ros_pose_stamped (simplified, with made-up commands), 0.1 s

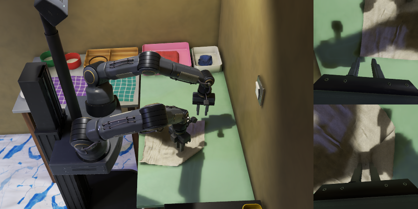R 461 -48 18, 0 0 -100, 63 -78 0, 20. L 585 136 72, -6 -3 -100, -100 8 5, 31. Base. Camera 435 -1176 1368, -5 73 -68, 100 1 -6
right_pose: {position: {x: 0.4609, y: -0.0483, z: 0.0179}, orientation: {x: -0.942, y: -0.335, z: 0.001, w: 0.000}}
right_gripper: {position: 0.0198}
left_pose: {position: {x: 0.5850, y: 0.1362, z: 0.0719}, orientation: {x: 0.679, y: -0.734, z: -0.009, w: 0.031}}
left_gripper: {position: 0.0311}
base: {forward: 0.0000, left: 0.0000, turn_left: 0.000}

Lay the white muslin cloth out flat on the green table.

right_pose: {position: {x: 0.4618, y: -0.0485, z: 0.0180}, orientation: {x: -0.942, y: -0.335, z: 0.000, w: 0.000}}
right_gripper: {position: 0.0138}
left_pose: {position: {x: 0.5851, y: 0.1362, z: 0.0718}, orientation: {x: 0.679, y: -0.734, z: -0.009, w: 0.031}}
